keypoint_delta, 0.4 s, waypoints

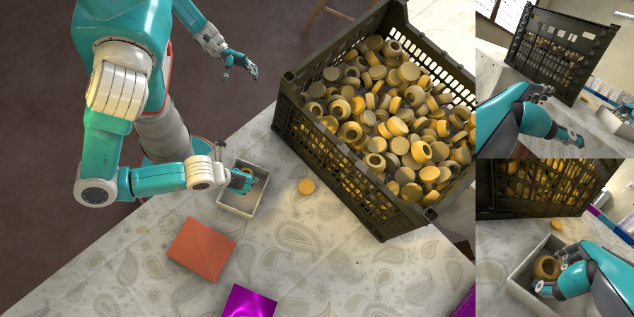R 23 896 275, 18 91 38, 92 -2 -38, 23, tips 12 6 82, 10 49 83, 4 29 43, -6 28 38, -14 27 35. L 6 880 535, 9 7 -99, -99 14 -8, 63, tips 10 8 81, 14 -69 82, 3 -70 83, -8 -70 80, -19 -69 68. Camera 929, 0 94 34, 100 0 0

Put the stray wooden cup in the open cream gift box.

R501520500503500498495500502t500499500i500501500m500500500l500500500 L500500500
